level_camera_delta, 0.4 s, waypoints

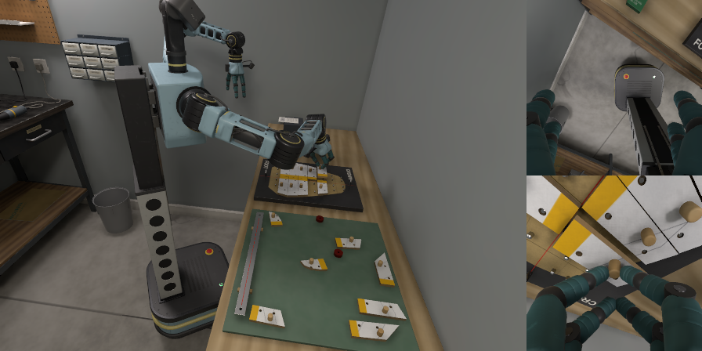R 292 598 1066, 32 92 24, -62 1 78, 9, tips 19 -12 131, 19 13 131, -19 8 131, -19 -5 131. L -113 386 1347, 0 100 0, 41 0 -91, 112, tips 19 66 131, 19 -66 131, -19 -66 131, -19 66 131. Base. Camera 678, 3 54 84, 100 -5 0

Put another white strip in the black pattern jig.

R500515500498500500491t500503499i500495498m500496498r500504498 L500500500500500500500 B500500500
